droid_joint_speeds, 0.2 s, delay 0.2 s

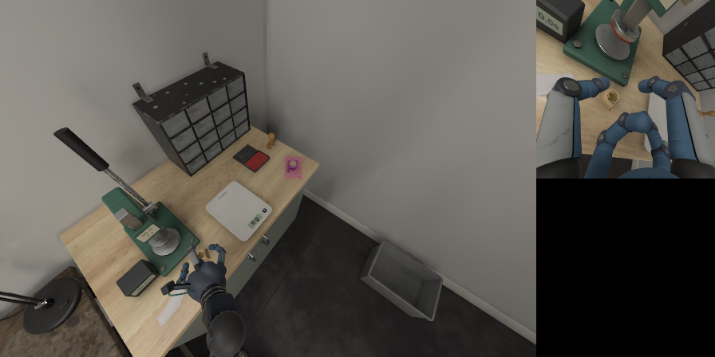R joints -20 6 121 66 -60 48, 478 -18 210, 80 -20 -56, -23 -97 0, 67, tips 0 -42 147, 36 0 147, 0 41 147, 21 0 94. Torso joints 392. Base. Head -52 56. Camera 244 -56 807, 34 -44 -83, -79 -62 0

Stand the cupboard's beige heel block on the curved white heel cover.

[-0.01, -0.01, 0.01, -0.02, 0.00, 0.01, 0.56, 0.000, 0.000, 0.000, 0.000, 0.000, 0.000, 0.000, 0.000, 0.000, 0.000, 0.000, 0.000, 0.000, 0.000, 0.000, 0.00, 0.00, 0.00]
